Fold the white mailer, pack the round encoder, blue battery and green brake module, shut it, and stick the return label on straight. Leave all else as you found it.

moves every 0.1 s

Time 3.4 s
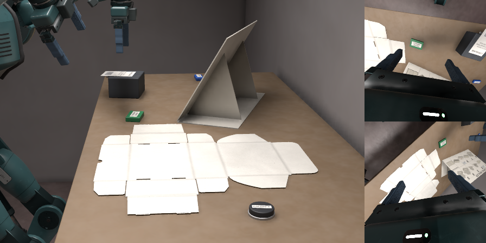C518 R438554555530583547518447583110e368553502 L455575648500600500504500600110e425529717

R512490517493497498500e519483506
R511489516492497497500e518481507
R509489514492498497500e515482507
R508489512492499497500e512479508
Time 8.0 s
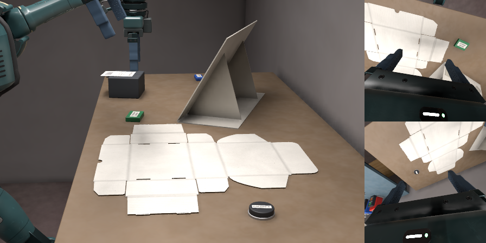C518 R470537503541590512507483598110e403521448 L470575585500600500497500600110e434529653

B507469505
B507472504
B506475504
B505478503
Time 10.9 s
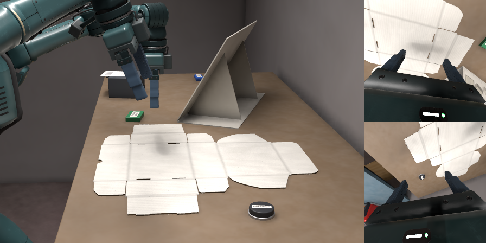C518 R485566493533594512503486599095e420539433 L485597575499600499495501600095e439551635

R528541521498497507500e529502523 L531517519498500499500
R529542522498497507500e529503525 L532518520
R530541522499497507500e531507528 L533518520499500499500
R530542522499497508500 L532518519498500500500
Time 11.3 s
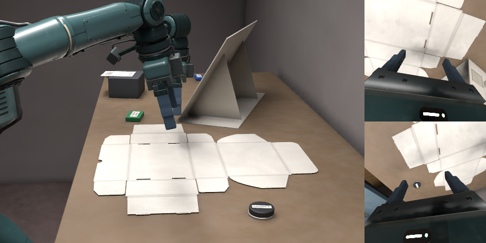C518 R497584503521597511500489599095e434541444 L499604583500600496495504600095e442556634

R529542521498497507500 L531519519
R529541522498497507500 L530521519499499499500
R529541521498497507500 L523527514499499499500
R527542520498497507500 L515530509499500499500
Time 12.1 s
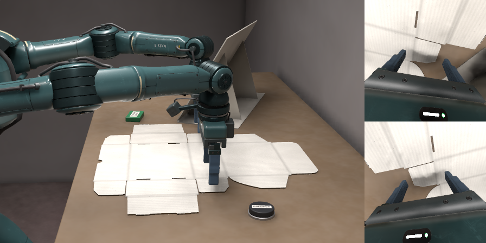C518 R517619517499600507494493600095e454560473 L513619592500600493494507600095e445565630

R500500500
R500499500
R500501500 L500502500
R501509499 L500512498
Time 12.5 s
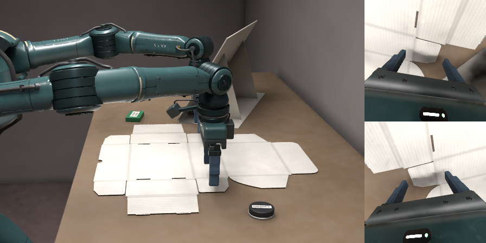C518 R517619517500600507494493600095e454560473 L513619592500600493494507600095e445565630

R502517499 L499523496500499500500
R502518499e502504503 L499523497
R501513501e502502504 L500515499
R499506506e502503504 L501506495
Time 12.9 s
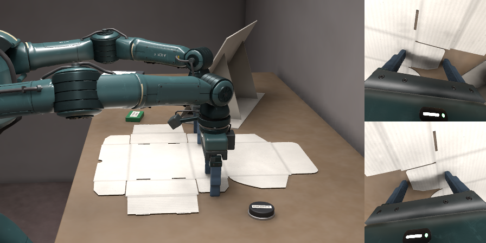C518 R518625517500600507494493600095e455562474 L512627591501600494493506600095e446569630

R499505511 L501506490
R499504512501500501500 L501505489
R499502508 L501503491497501500500
R500497504503500501500 L500498493496501500500
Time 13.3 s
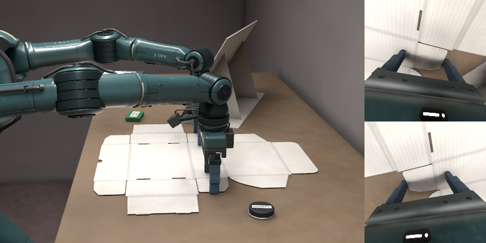C518 R518626519500600505494495600096e455562476 L513627589500600496493504600096e446569628

R500490504504500501500 L500491493495500500500
R499481506505500500500 L500482492494500499500
R498475510506500500494 L500475491493501499494
R499474513508500501500 L500474487492501499500
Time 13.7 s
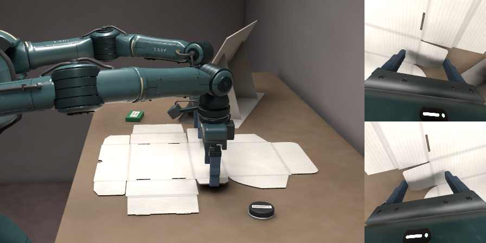C518 R518620519500600509495491599096e455560474 L513622588501600491493509599096e446567629

R499475517509499501488 L501475483491500500484
R498479521510499501500 L501477478490501500500
R498483526511499501484 L501483473488501499484
R498490526512500501500 L502490473487501499500
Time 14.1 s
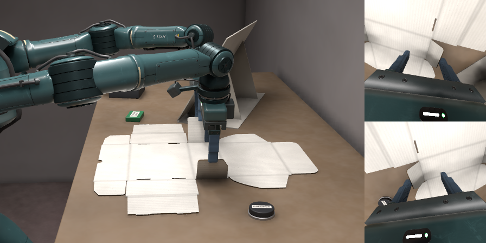C518 R517608526499598521495479598071e454557476 L513609582502598479493521598072e446563628

R499497526513500501481 L502498473487501500481
R499507523513500502500 L502508475488500500500
R499516521511500502482 L502517479489500500482
R499525516508500501500 L502526485491500500500e500515504
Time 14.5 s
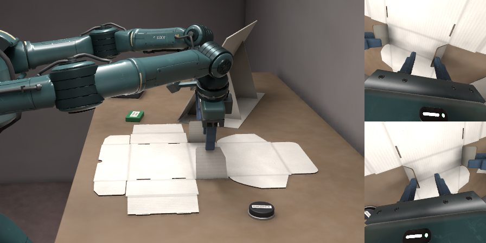C518 R516608536498593537495463593042e455561475 L513610572502593464494536593043e446567627

R500524514507500500493 L502524486493500500492
R499521509 L500521490
R499523508e502508503 L500522492
R500522506 L501521494
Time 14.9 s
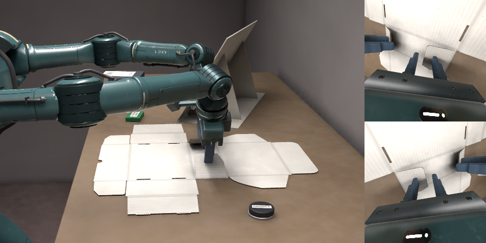C518 R516617540498591542495458591035e456566475 L514619568502591458494542591035e447572627

R500517505 L501517495
R500510502 L501510498
R500506501499499501514 L501506498500500500514
R500496501494499501500 L500496499505500501500
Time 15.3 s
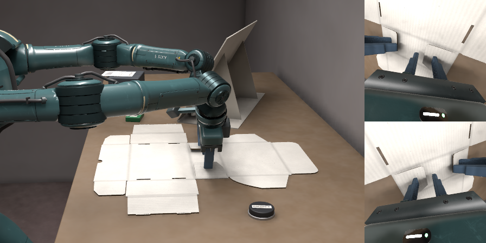C518 R516621542498591542495458591039e456567477 L514623566503591459494541591035e447573626

R500485497489500500524 L500485501511500501528
R501477488486501499500 L500477510514500501500
R501473484484500499519 L499473515515500501525
R502473482484500499500 L499474519515500501500
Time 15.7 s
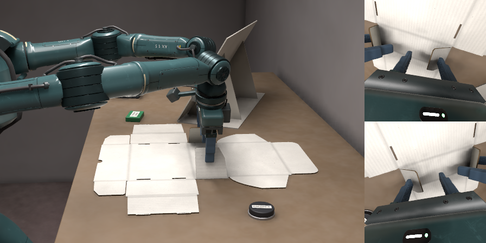C518 R516614539499596526495474596068e456560483 L514616569502596474494526596066e448565620

R498474480486500499523 L495474519514500501525
R482479482492500500500 L479479515509500501500
R465485483497500500500 L462485511
R455491485499500500500e484479454 L453491510
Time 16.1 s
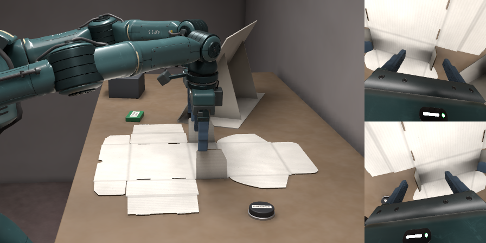C518 R509604530500599510495490599095e453551476 L506606576501600490493510599095e445558627

R452494485 L451495509500500500500
R451500484499500501500 L450500510
R452505483 L450505510501500501500e479497535
R453510484 L451511510e480498530
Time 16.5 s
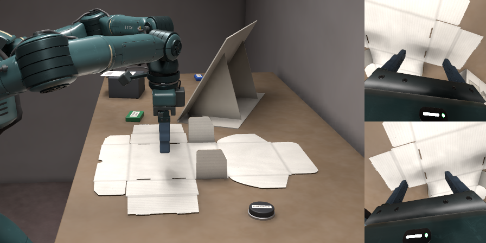C518 R488603523500600509494491599095e445545458 L484605581501600492493509599095e436556644

R454513484500500501500 L452514509
R454515484499500500500 L452516510500500501500
R456517485 L454518510
R463525487e488506481 L461526508501500501500
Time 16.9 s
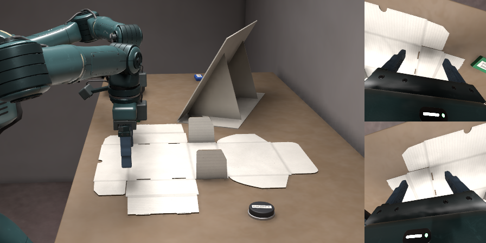C518 R471609517501600508494492600095e437546445 L466610585501600492493508599095e427558656

R473532490e493508487 L472533506
R485524495 L485524503
R494509498499500501500 L494509501
hold
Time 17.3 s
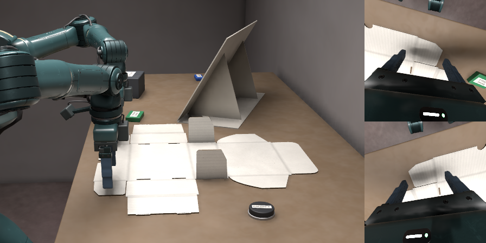C518 R461619514500600507495493600095e436548441 L456621587501600493493507600095e425562660

R501500500
R501501500 L500501500
R501509500 L500508500
R501517500500499500500 L501516501
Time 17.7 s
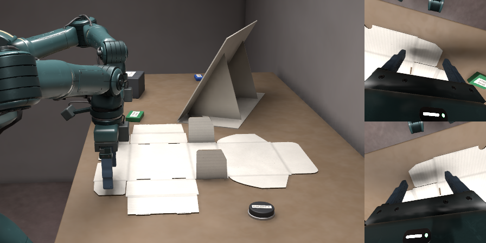C518 R461619514500600507495493600095e436549442 L456621587501600493493507600095e425563660

R500518500 L501517501
R500514501 L500514500
R499508505 L500507495
R499504510 L500506490
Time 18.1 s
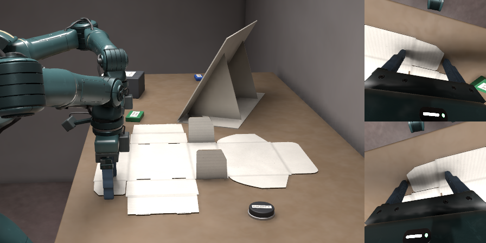C518 R461625514500600506494494600096e438551443 L456626587501600494493506600096e426564659

R499503511 L500505489
R500501507 L500503491
R500496504504500501500 L500498493495500500500e498498501
R500490504505500501500 L500491494494500500500
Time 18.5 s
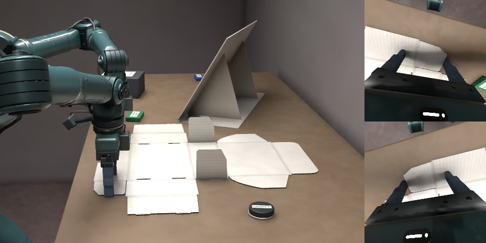C518 R461626516500600505494495600096e439551444 L456627586500600496494504600097e427564657

R500482506506500500500 L501482493493500499500
R499476509506499500493 L501476491493500499493
R499474512508499500500 L501474487492500499500
R499474517510500500487e494493497 L501475482490500499487
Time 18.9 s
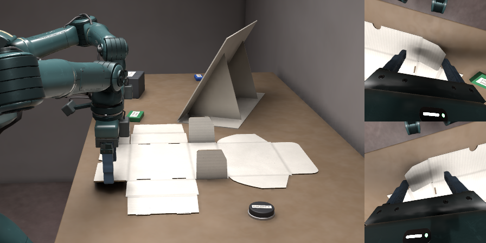C518 R461616517499599511494489599092e436549442 L457617584501599489493511599092e425561659

R499478521511500501500 L501478479489501499500
R498483525512499501484 L501483475487501500483
R499490525513499501500 L502490474487500500500
R499496525514500502481 L502497474486500499481
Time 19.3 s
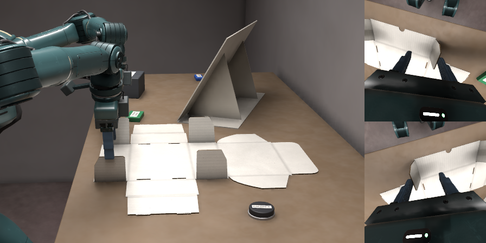C518 R461606525499597524494476597067e436547442 L457607576502597476494524597067e426559658

R499506523513500502500 L502507476486500499500
R499515521512500501482 L502516479488500500482e501512502
R499523517509499501500 L502524484491500500500
R499523514507500501493 L502523486493500499493
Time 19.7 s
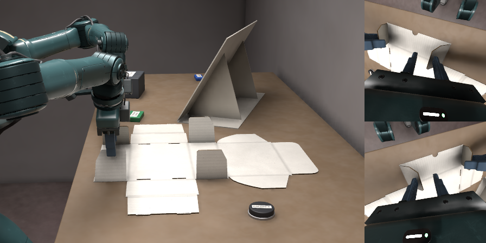C518 R460611534497592539494461592040e438552442 L458612567502592461494539592040e427564658

R498522510504500500500e506508504 L500522490
R499523508e506504505 L500523492498500500500
R500520506e506506505 L501521494
R499517504e505507504 L501517496
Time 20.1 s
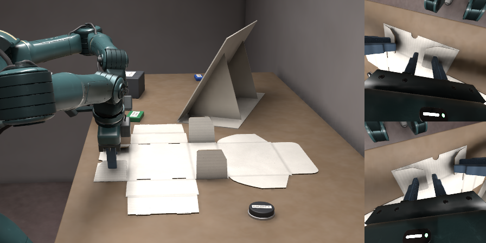C518 R460620538497591542494458591035e441556444 L458622563503591458494542590035e429569657

R500511502 L501510498
R500505502500500500514 L500507498501500500514
R500496501495500501500 L500497499505500501500
R500485499489500500527 L500486503511500502523
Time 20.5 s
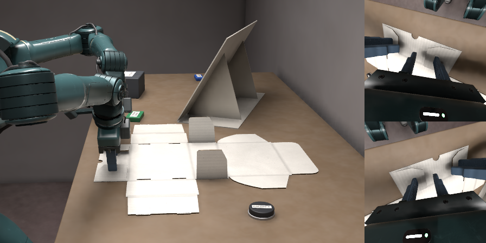C518 R460621539498591541494459591040e442555446 L458622562504591459494541591044e430568655

R501477492486500499500 L500479510514500502500
R501473485485500499523 L499474514515500501519
R501474481485500499500 L498474518515500501500
R502473481486501499469e493476508 L500473519514499501516
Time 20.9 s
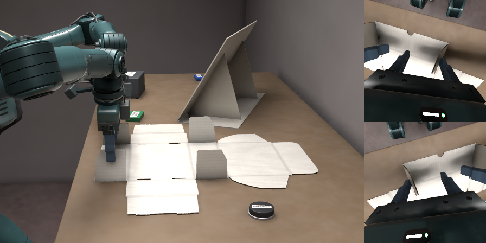C518 R460612534498598521494479598076e441545452 L458613567501598479494521598076e433558650

R498476491491508500500e494477509 L513475512508487503500e500480490
R494481504496518501500 L528479502501473505500e504485488
R492490514498527501500 L536487494497462507500
R491497520498534502500 L540493491496455508500
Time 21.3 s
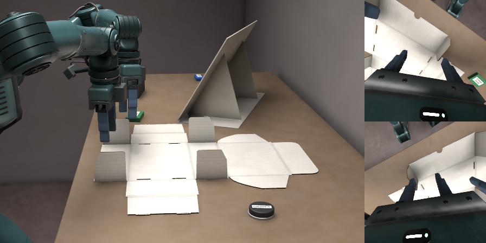C518 R458602533501600509519491598045e439536457 L468603570499599487458512590088e434552645

R491502521498536502500 L541498490496452508500
R492504521498537501500e500482529 L541501489496451507500
R491505521498537501500e498482530 L541504489496451507500
R491506521498537501500e498485530 L540508489496453507500
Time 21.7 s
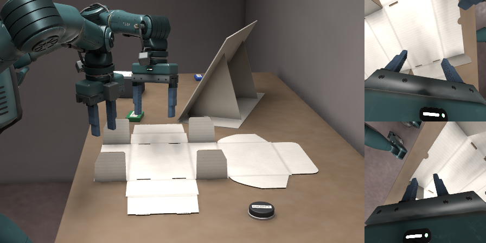C518 R454603542502600505567495574040e440529469 L485603565498598480408506538088e440552636

R492507521498538502500e497487531 L536518492496460506500
R492507521498538502500e497488531 L529528495497470504500
R492507520498537501500e496489531 L521535498498484502500
R493509520499535501500e496491531 L515538499500495500500
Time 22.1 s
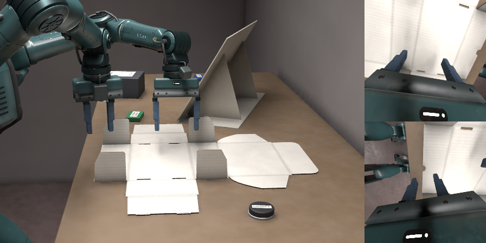C518 R451606550501600501594499533040e438524483 L497611563501597476400499495088e444557629

R495512520499523501500e499497527 L508526500
R496514520500509500500 L502510500
R497515519
R499515517
